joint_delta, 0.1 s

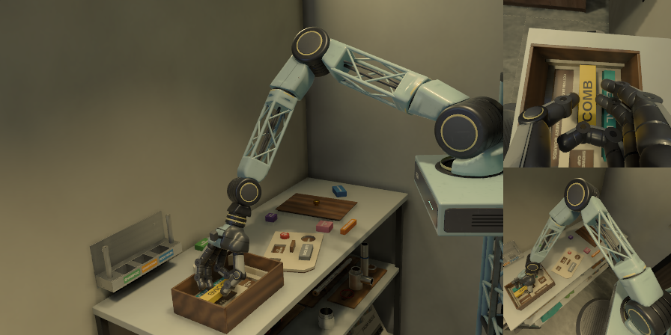R joints 38 66 39 109 -51 8 56, 726 43 67, 26 42 -87, 88 -47 4, 27, tips 0 -26 175, 30 32 178, 0 25 179, -30 -25 119. Torso joints 679. Camera 395 1313 838, 16 -94 -31, -99 -14 -6

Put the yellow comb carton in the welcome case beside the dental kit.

R494507491494497493500485t500505498i500500500m500493498r500500501
